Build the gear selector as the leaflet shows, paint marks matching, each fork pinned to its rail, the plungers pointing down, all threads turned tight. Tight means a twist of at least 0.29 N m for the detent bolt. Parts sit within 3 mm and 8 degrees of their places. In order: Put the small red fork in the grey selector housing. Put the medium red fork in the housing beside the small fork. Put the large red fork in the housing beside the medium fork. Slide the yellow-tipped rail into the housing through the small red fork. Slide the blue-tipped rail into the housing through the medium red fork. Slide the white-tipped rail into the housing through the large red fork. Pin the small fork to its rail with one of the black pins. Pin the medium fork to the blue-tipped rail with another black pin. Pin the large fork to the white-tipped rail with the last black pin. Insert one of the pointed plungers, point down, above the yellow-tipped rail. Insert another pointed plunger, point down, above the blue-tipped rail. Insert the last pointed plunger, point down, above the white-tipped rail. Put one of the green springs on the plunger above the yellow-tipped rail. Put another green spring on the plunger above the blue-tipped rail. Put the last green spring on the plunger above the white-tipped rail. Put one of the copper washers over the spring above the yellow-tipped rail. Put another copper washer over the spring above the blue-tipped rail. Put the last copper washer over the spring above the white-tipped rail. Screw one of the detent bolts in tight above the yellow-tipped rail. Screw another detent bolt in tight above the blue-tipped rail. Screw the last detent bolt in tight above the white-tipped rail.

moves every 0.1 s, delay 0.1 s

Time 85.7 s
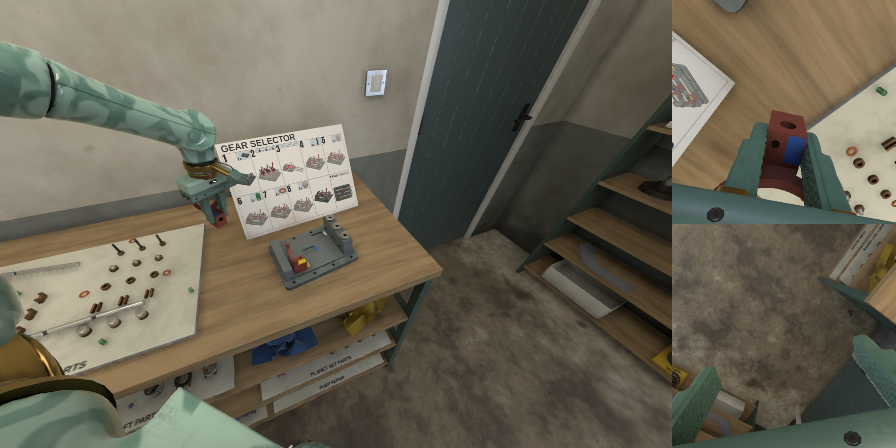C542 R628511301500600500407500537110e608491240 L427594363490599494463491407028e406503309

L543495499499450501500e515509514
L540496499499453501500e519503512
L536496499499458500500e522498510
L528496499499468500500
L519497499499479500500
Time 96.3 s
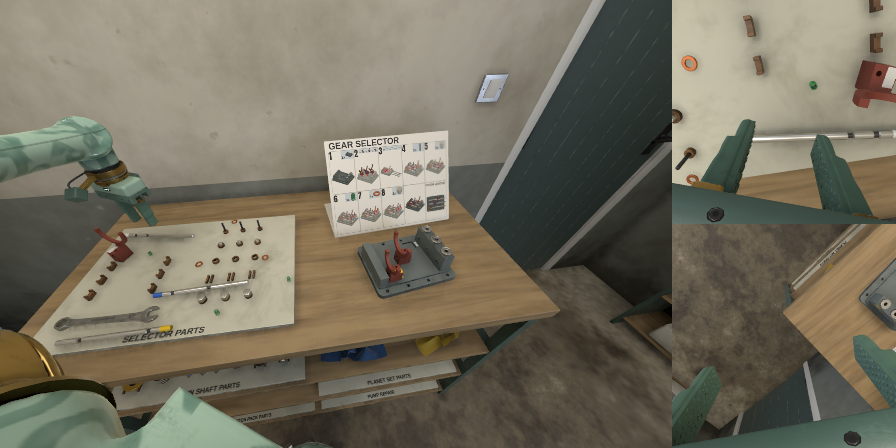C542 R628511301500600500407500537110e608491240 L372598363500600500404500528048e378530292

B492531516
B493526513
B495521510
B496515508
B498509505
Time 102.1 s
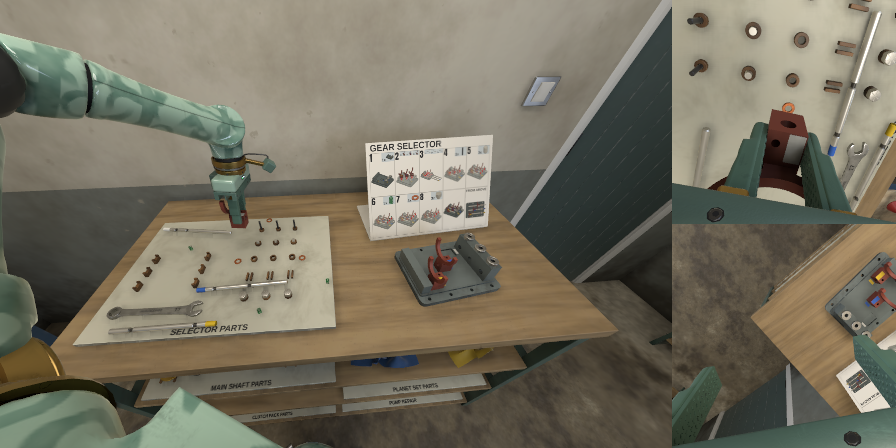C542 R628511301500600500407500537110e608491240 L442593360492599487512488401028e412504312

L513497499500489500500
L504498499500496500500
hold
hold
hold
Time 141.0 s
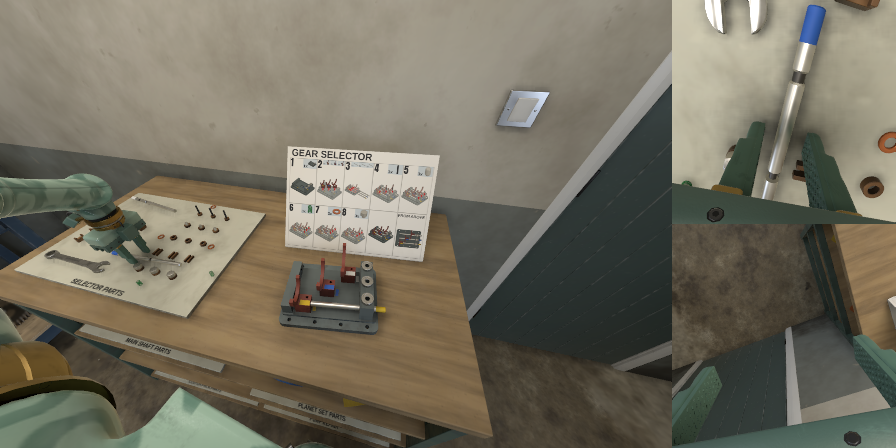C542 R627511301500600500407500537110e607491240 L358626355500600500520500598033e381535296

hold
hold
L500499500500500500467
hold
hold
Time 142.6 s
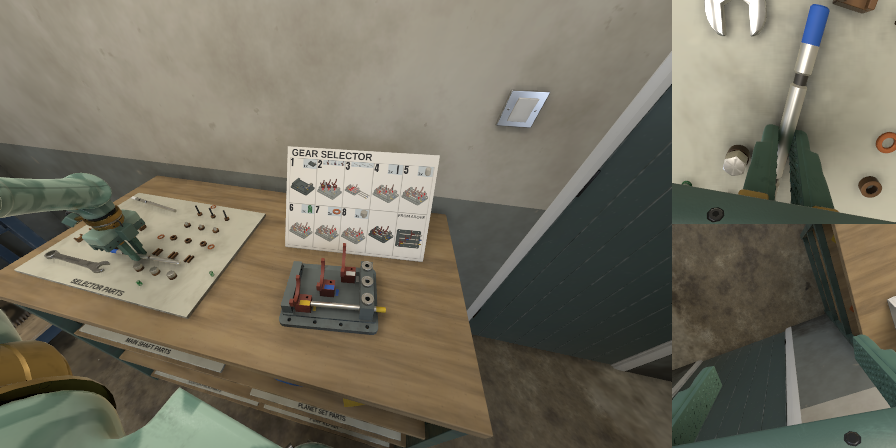C542 R628511301500600500407500537110e608491240 L357622355500600500520500598011e379534293

L501461498e486506478
L502454497500503500500e485519476
L511460495500516500500e489528479
L520473494499529501500e495531485
L529485494499540501500e498527490
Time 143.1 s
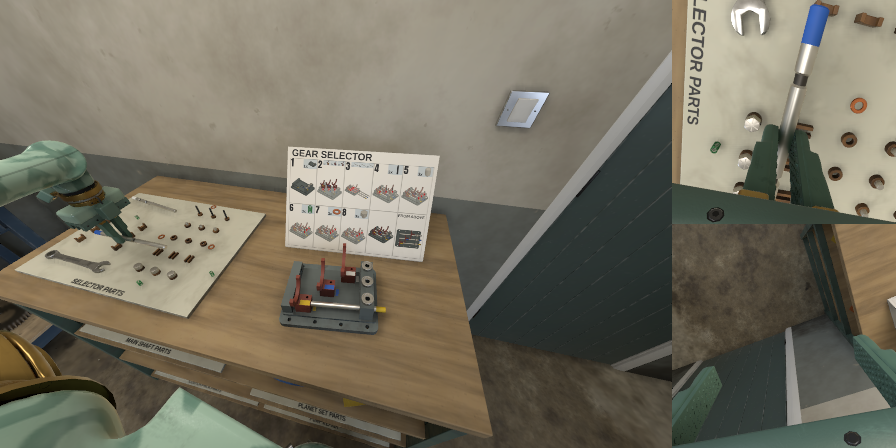C542 R628511301500600500407500537110e608491241 L361603355500600501535499594011e373545283

L534493494499547500500
L535497492499549500500
L535496493500549499500
L535496493500550499500
L535496493499550500500
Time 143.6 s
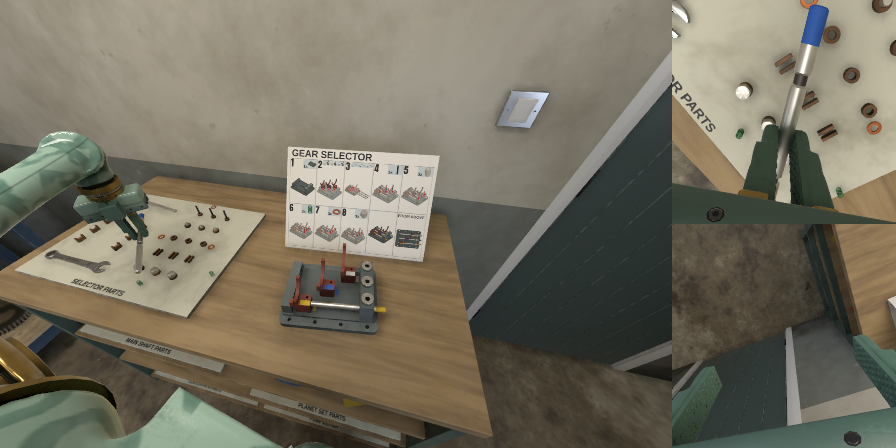C542 R628511301500600500407500537110e608491240 L378600352499600501593500536011e373554280

L536497493499549500500
L536497492499549499500
L536496492499549499500
L537496492499549500500
L542496492500547500500
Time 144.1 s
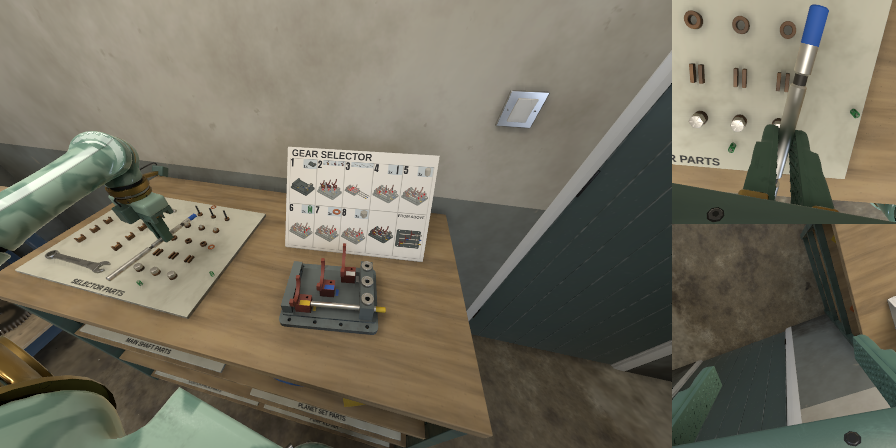C542 R628511301500600500407500537110e608491240 L395599348499600501590501456011e374555280

L548497491499544499500
L551497490499537500500
L552498490500530500500
L554499490500523499500
L554499490499517499500
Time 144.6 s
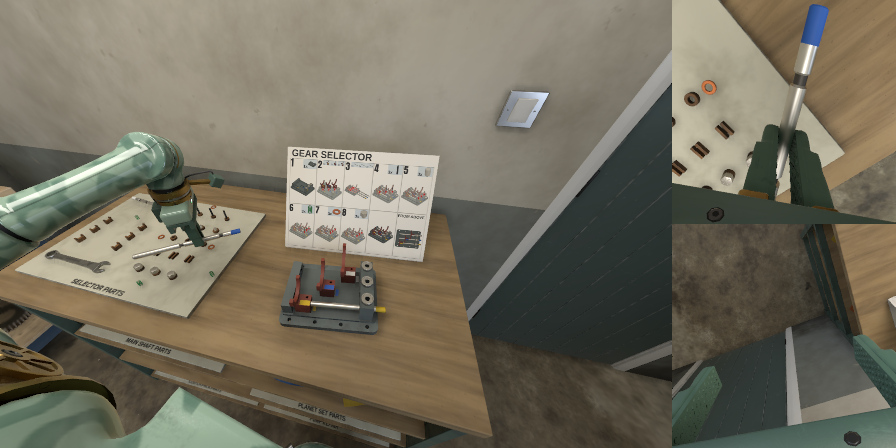C542 R628511301500600500407500537110e608491240 L423597343499600501531501405011e379556290

L554499491500513499500
L554499491500510500500
L555500490500506500500
L555499490500504499500
L554499490500504499500
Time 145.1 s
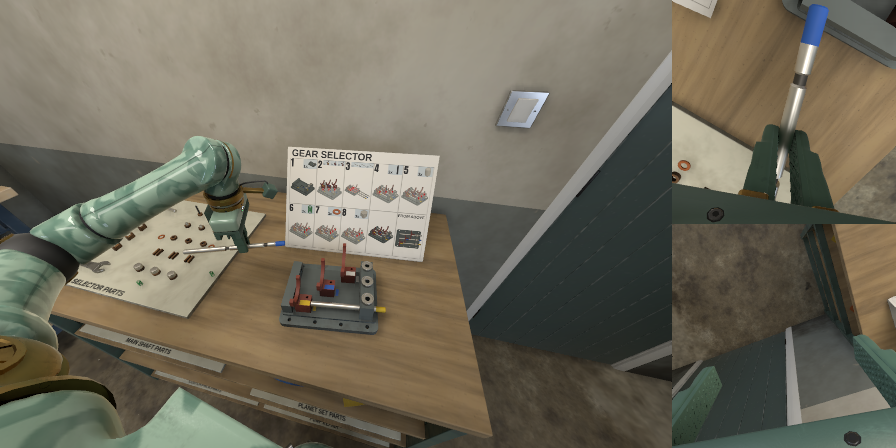C542 R628511301500600500407500537110e608491240 L453597338499600500512501401011e395564305

L554500490500504499500e537501528
L554500491500503500500
L554499491500503500500
L554499490500504499500e543496521
L554500490500504499500
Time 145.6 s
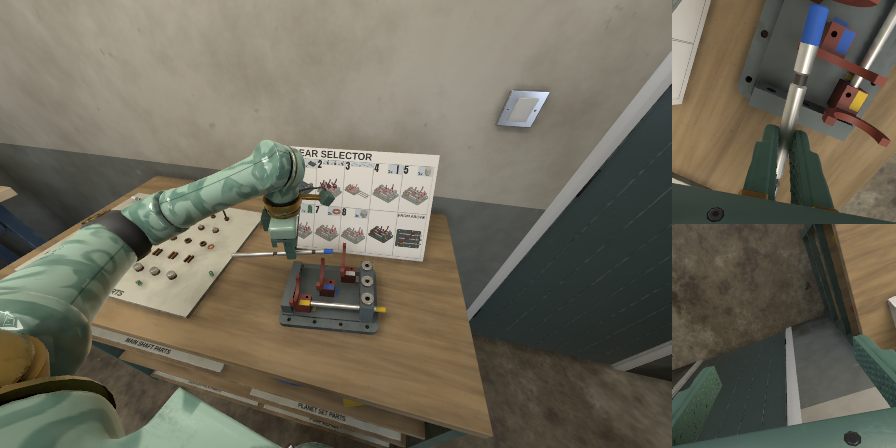C542 R627510301500600500407500537110e607490240 L479597333499600500506500400011e412564317

L554500490500503499500
L554500490500503499500
L554499490500503499500
L554499490500503499500
L554500490500503499500
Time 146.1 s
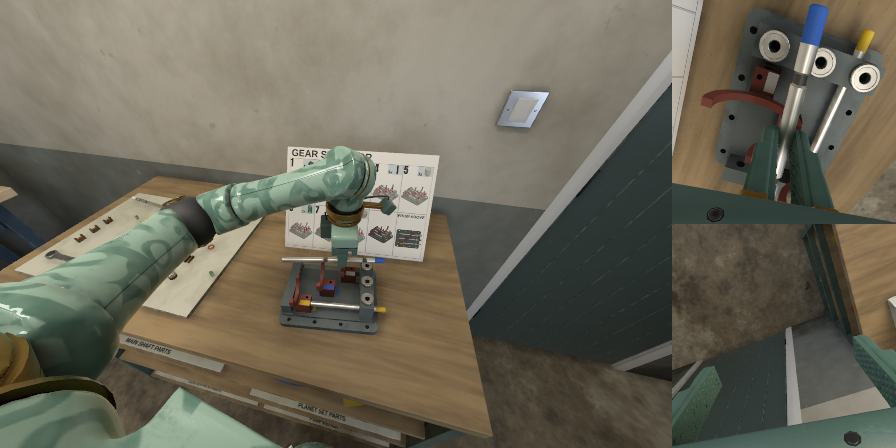C542 R627511301500600500407500537110e607491240 L510598328499600500499500400011e444562324

L554500490500504499500e553504494
L554500490500504499500e554505490
L552500491500503499500
L543500492500502499500
L532500494500502499500
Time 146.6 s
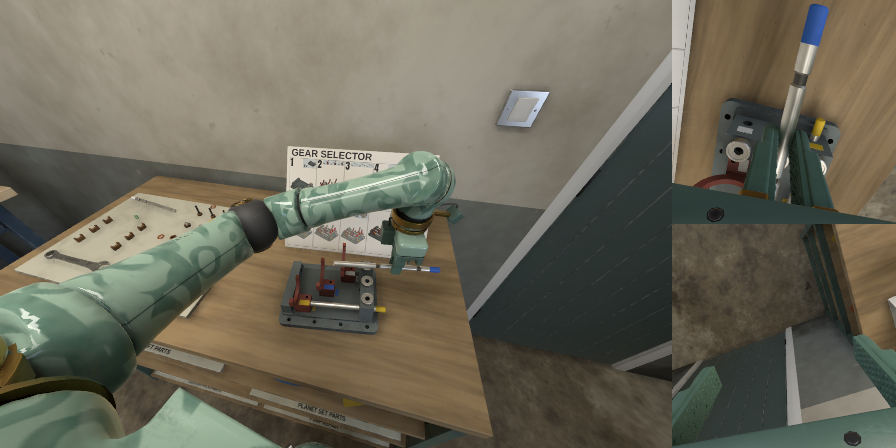C542 R627510301500600500407500537110e607490240 L538598322499600500492500400011e471562319

L517500496
hold
L500500500
hold
L502500499
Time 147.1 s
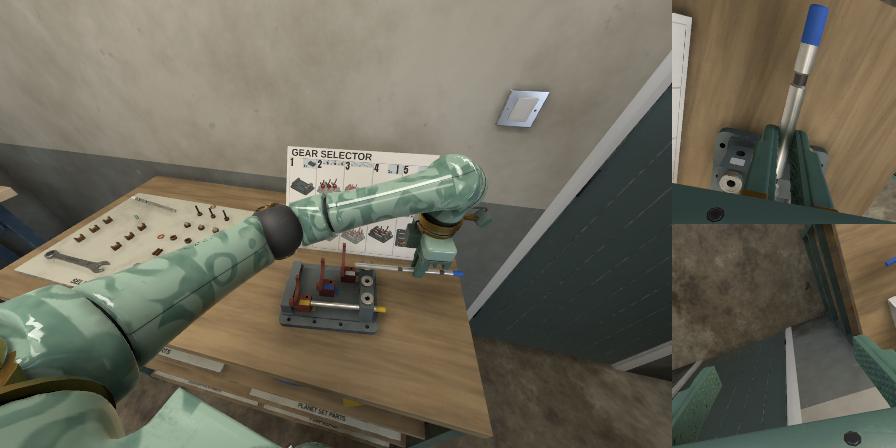C542 R627510301500600500407500537110e607490240 L545598321500600500491500400011e475562317

L512504498
L524510497499500499500
L533517495
L534523495500500499500
L524531495500500499500
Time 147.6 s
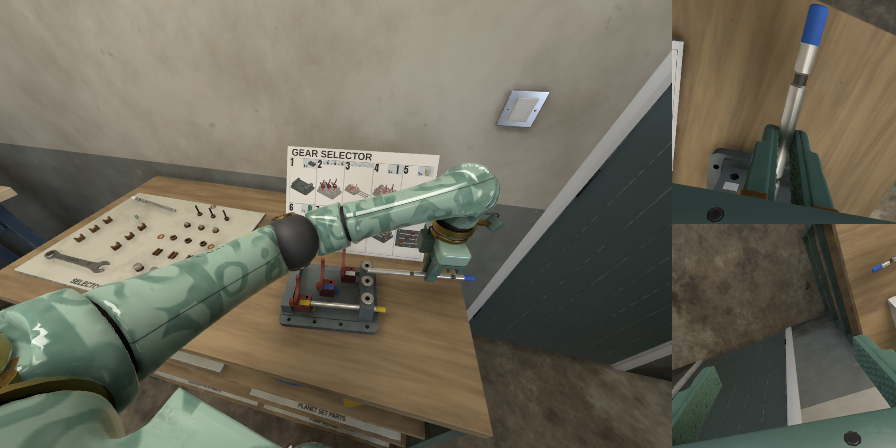C542 R627510301500600500407500537110e607490240 L555603320500600499491499400011e487565309

L512535497
L501534499
L495530500
L491518500
L489506500
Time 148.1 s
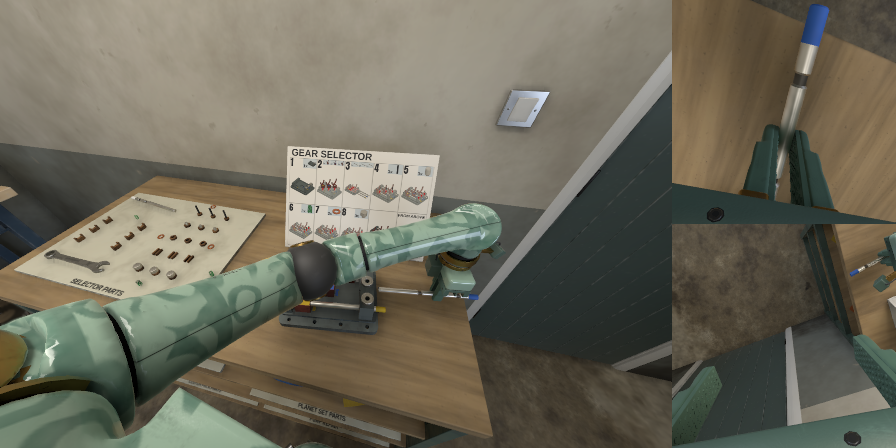C542 R627510301500600500407500537110e607490240 L559620319501600499491499400011e487573304

L490500501
L493499500
L496499500
hold
hold
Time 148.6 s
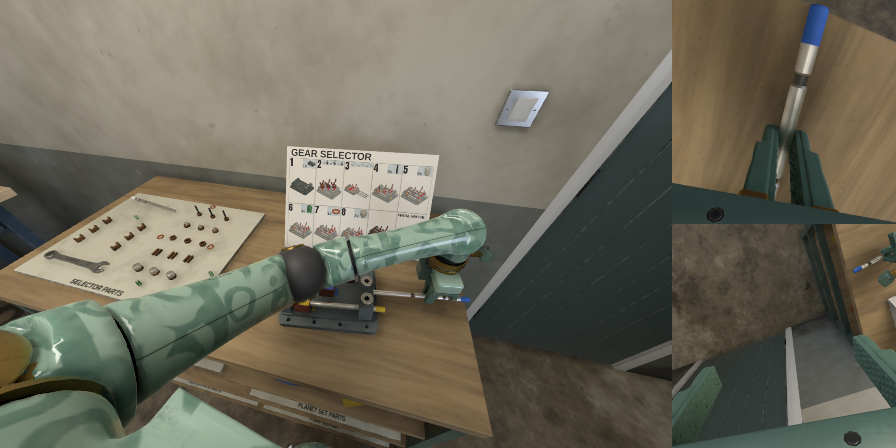C542 R627511301500600500407500537110e607490240 L556621319502600499490499400011e484575306

hold
L500500500
L503500500
L504498499
L502497499
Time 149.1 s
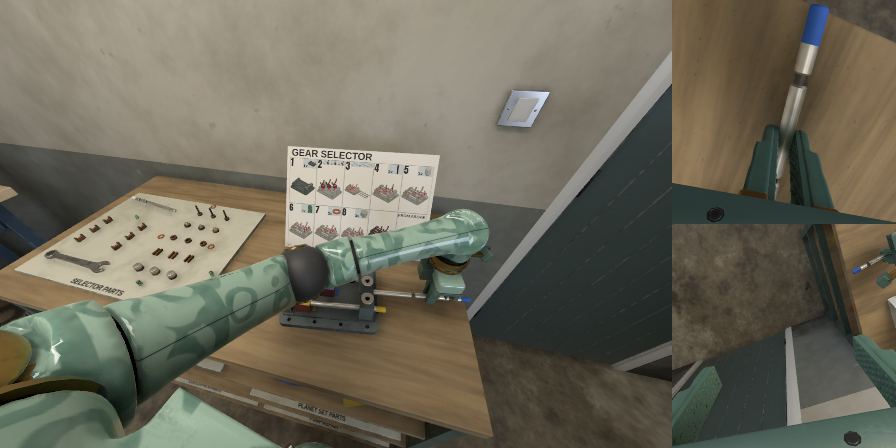C542 R627510301500600500407500537110e607490240 L557621319501600499491499400011e486574305

L499497500
L496498500
L495499500
L495499500
L497499500
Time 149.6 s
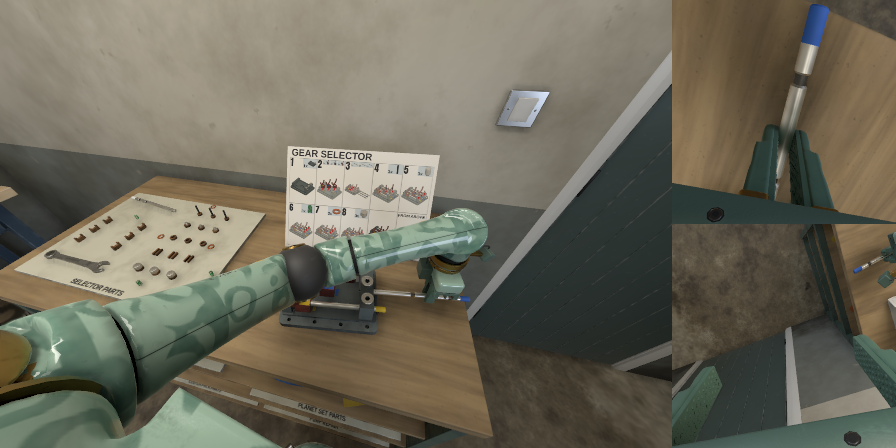C542 R627510301500600500407500537110e607490240 L556620319501600499490499400011e485574306

hold
hold
hold
L492500500
L483501501
L475501501
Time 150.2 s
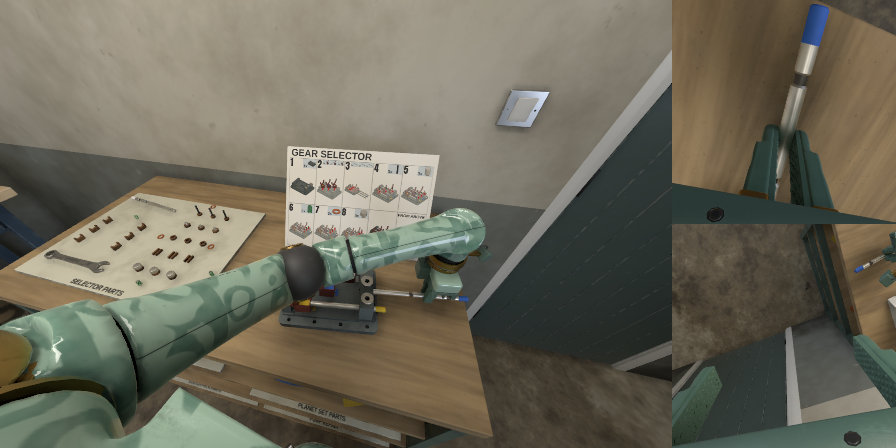C542 R627511301500600500407500537110e607490240 L553621320501600499491499400011e481576307

L471500502
L469500502
L469501502
L469501501500499500500
L469501501e470507504
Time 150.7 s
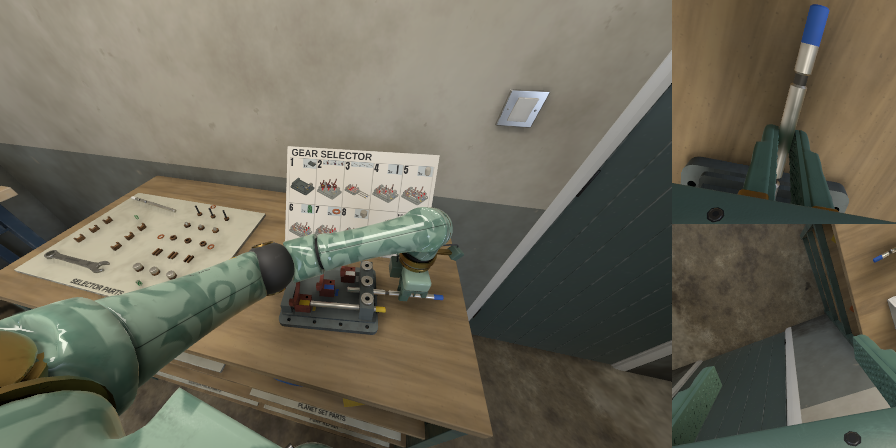C542 R627510301500600500407500537110e607490240 L538621321501600500490500400011e465579313

L471501501
L475501500
L485501499
hold
L499501498
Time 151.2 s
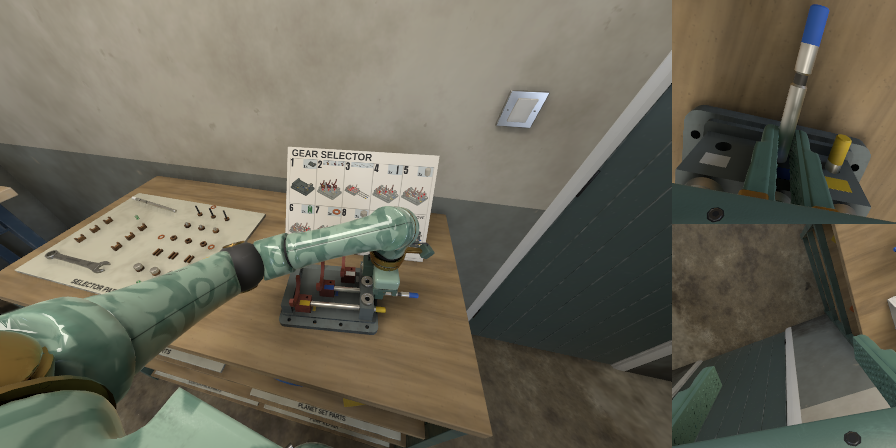C542 R628511301500600500407500537110e608491240 L527621322502600500491500400011e455581314

hold
L500502498499500500512
hold
hold
hold
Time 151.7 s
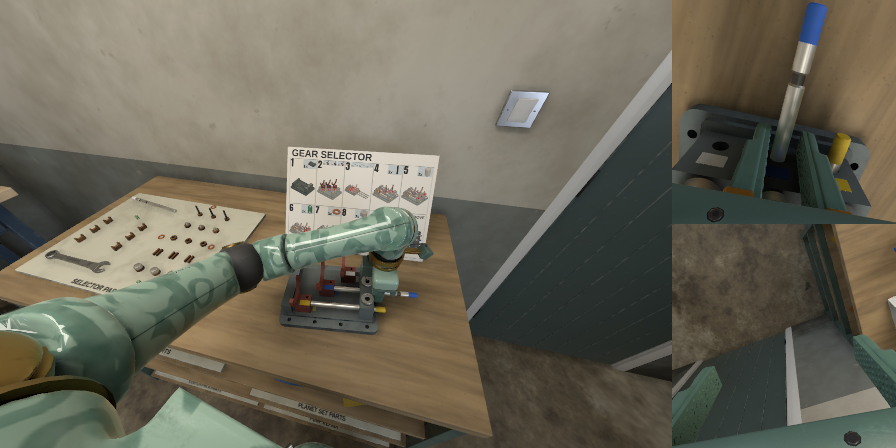C542 R628511301500600500407500537110e608491240 L526622322501600499491499400023e455582314

L502499500
L512499499
L525499498
L536499496
L539499496500501500500
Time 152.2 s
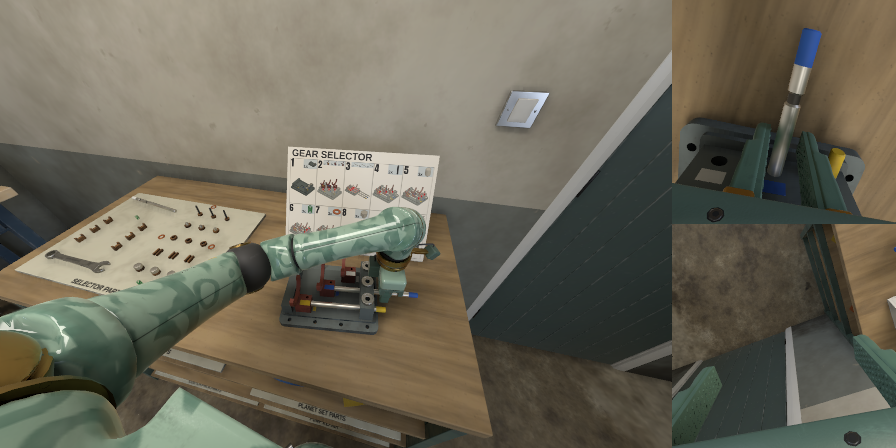C542 R628511301500600500407500537110e608491240 L534622322501600499491499400023e465580312

L534499496500501500500
L525499497
L514498498
hold
hold
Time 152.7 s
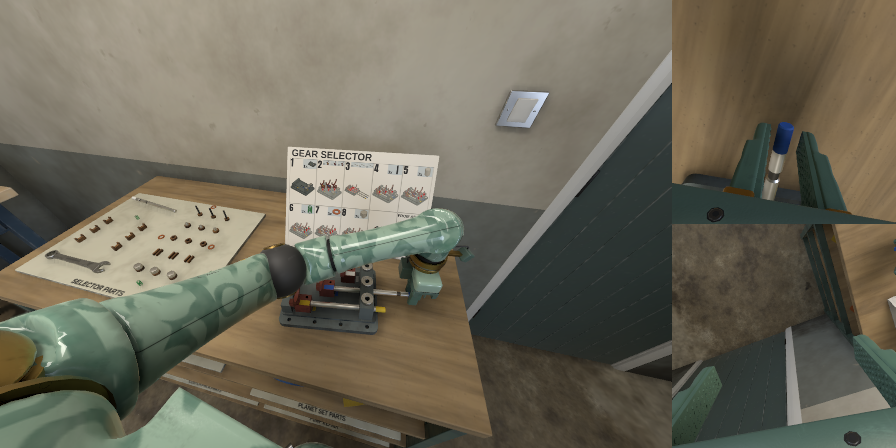C542 R628511301500600500407500537110e607491240 L547621320500600498490498401023e476578309

hold
L500500500
L500500500500500500477
hold
hold
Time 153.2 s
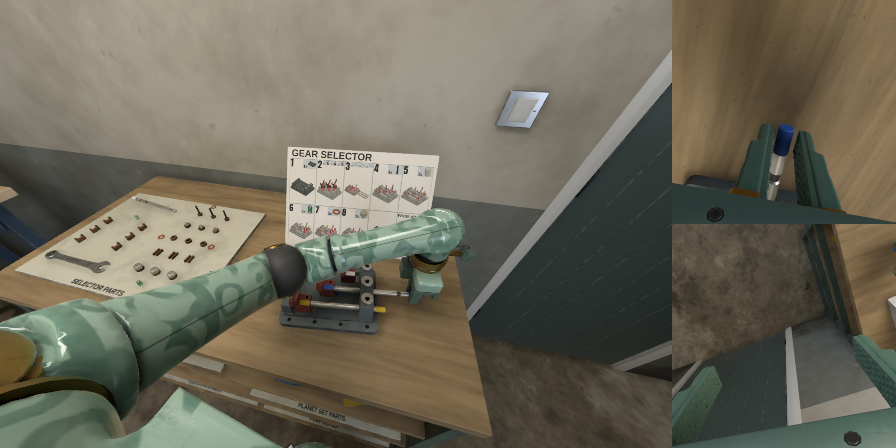C542 R628511301500600500407500537110e607491240 L547621320501600499490499400011e476578309

hold
L498499499
L490499500
L481500501
L476500502
L476500502e479507505
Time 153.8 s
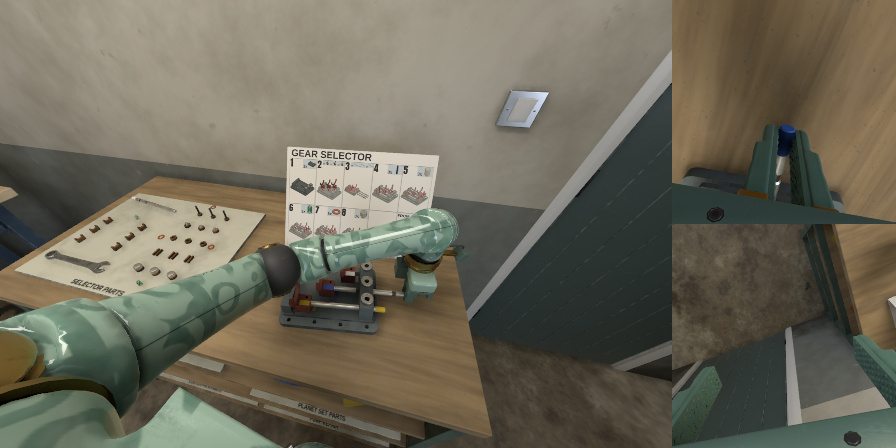C542 R628511301500600500407500537110e607491240 L542621321501600499490499401012e469579311

L477500501
L477500501
L479500501
L482500501
L486500500
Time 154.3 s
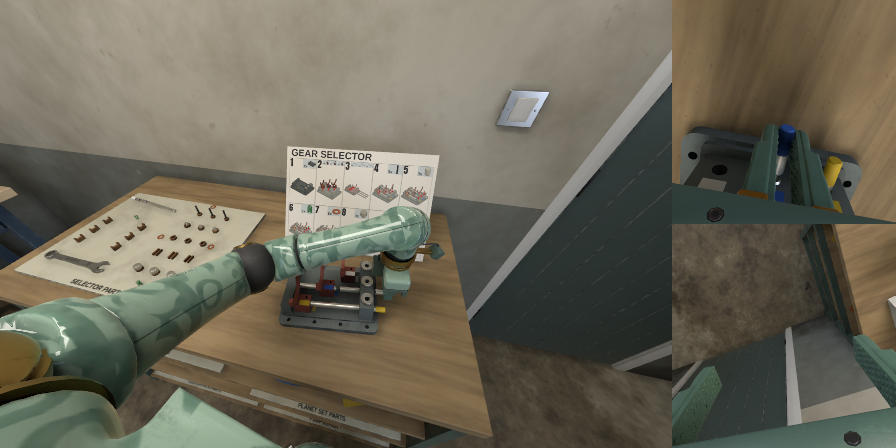C542 R627511301500600500407500537110e607491240 L530621322501600499490499400012e458581314

L489500500
L493500499
hold
hold
hold
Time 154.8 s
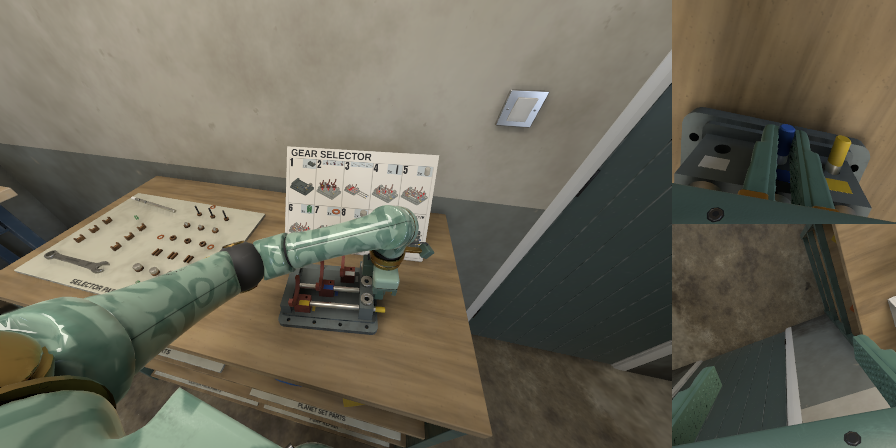C542 R627511301500600500407500537110e607491240 L527621322502600499490499400012e455581314

L498500499500500501512
hold
L498500499
hold
L500498500
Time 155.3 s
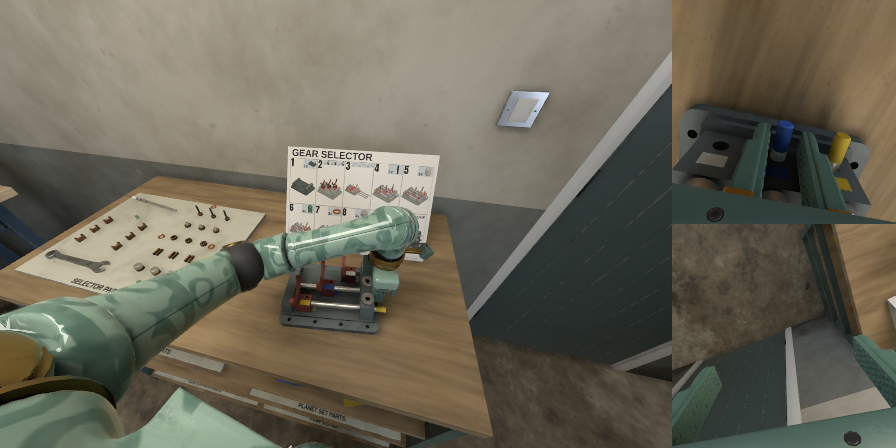C542 R627511301500600500407500537110e607491240 L527621322501600499490499400024e456581314

L500486500
L500472500
L499458501500498500500
L495451503500495500509
L480463513500482500500e481469516
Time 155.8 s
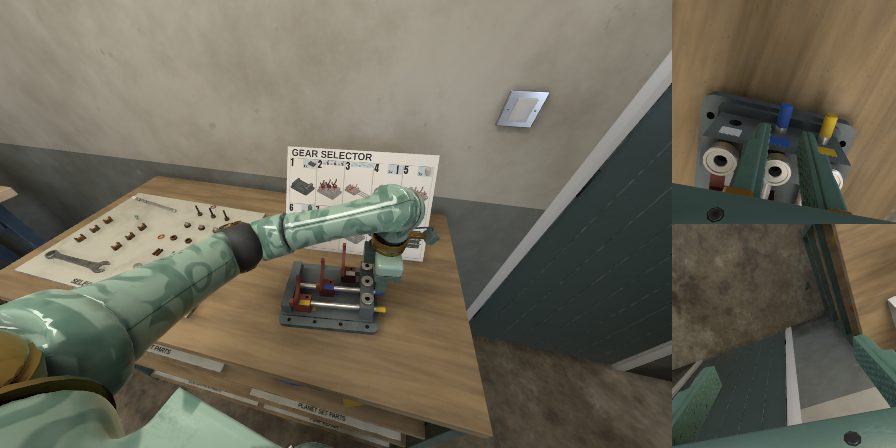C542 R627511301500600500407500537110e607491240 L526605323501600499493499400032e455568321

L464481524500467500500
L455493529500459500500
L452496531500457500500
L452497531500456500500
L452496532500456500500
